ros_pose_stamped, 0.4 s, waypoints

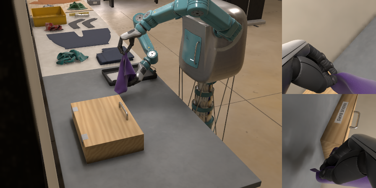R 527 -4 928, 75 -27 -60, 35 94 0, 0, tips 15 40 125, 21 51 126, 4 49 125. L 556 52 1152, 17 -3 -98, -97 17 -17, 0, tips 15 -42 122, 21 -55 124, 4 -54 124. Base. Camera 1010 1498 1736, -31 -82 -48, -94 35 0
right_pose: {position: {x: 0.5266, y: -0.0038, z: 0.9284}, orientation: {x: 0.158, y: 0.880, z: -0.077, w: 0.441}}
right_gripper: {position: 0.0000}
right_thumb: {thumb_x: 0.0152, thumb_y: 0.0405, thumb_z: 0.1249}
right_index: {index_x: 0.0208, index_y: 0.0506, index_z: 0.1256}
right_middle: {middle_x: 0.0045, middle_y: 0.0495, middle_z: 0.1248}
left_pose: {position: {x: 0.5558, y: 0.0516, z: 1.1521}, orientation: {x: -0.642, y: 0.762, z: -0.068, w: 0.055}}
left_gripper: {position: 0.0000}
left_thumb: {thumb_x: 0.0145, thumb_y: -0.0425, thumb_z: 0.1224}
left_index: {index_x: 0.0213, index_y: -0.0551, index_z: 0.1243}
left_middle: {middle_x: 0.0040, middle_y: -0.0541, middle_z: 0.1237}
base: {forward: 0.0000, left: 0.0000, turn_left: 0.000}

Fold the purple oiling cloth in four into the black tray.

right_pose: {position: {x: 0.5268, y: -0.0039, z: 0.9283}, orientation: {x: 0.158, y: 0.880, z: -0.077, w: 0.441}}
right_gripper: {position: 0.0001}
right_thumb: {thumb_x: 0.0171, thumb_y: 0.0615, thumb_z: 0.1165}
right_index: {index_x: 0.0193, index_y: 0.0359, index_z: 0.1188}
right_middle: {middle_x: 0.0048, middle_y: 0.0437, middle_z: 0.1216}
left_pose: {position: {x: 0.5559, y: 0.0516, z: 1.1521}, orientation: {x: -0.642, y: 0.762, z: -0.068, w: 0.055}}
left_thumb: {thumb_x: 0.0168, thumb_y: -0.0546, thumb_z: 0.1175}
left_index: {index_x: 0.0202, index_y: -0.0461, index_z: 0.1207}
left_middle: {middle_x: 0.0042, middle_y: -0.0514, middle_z: 0.1225}
